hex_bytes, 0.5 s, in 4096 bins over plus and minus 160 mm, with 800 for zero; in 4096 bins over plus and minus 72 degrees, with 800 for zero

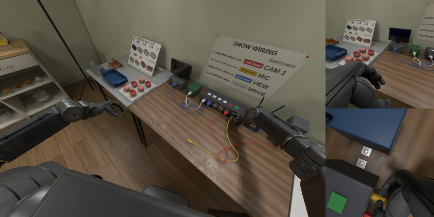R 471 601 448, -31 47 82, 34 87 -37, 0, tips 12 30 90, 15 47 92, 5 38 53, -9 36 47, -19 35 43. L -211 432 345, 66 75 -3, 1 -4 -100, 27, tips 12 -19 105, 20 -59 105, 5 -59 105, -8 -34 55, -18 -33 50. Base. Camera 637, 0 76 65, 100 0 0

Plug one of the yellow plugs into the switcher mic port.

7D280D7E5800800800FFF7EC7E680D7FA80D8168008008008008008008008008008057FF803800800800A9C8008008008008008008008008008008008008008008008047FE800
